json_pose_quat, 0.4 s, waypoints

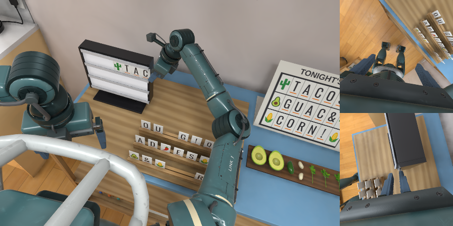R 623 -247 235, 23 38 -89, 85 -52 0, 16. L 289 -7 379, 0 0 -100, 0 -100 0, 110. Base. Camera 15 -125 832, 57 -19 -80, -24 -97 7
{"right": {"position": [0.623, -0.247, 0.235], "rotation": [0.114, -0.849, -0.475, -0.199], "gripper": 0.016}, "left": {"position": [0.289, -0.007, 0.379], "rotation": [0.001, 1.000, 0.001, 0.000], "gripper": 0.110}, "base": [0.000, 0.000, 0.000]}

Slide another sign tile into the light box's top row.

{"right": {"position": [0.620, -0.248, 0.235], "rotation": [0.114, -0.849, -0.475, -0.200]}, "left": {"position": [0.289, -0.007, 0.380]}}
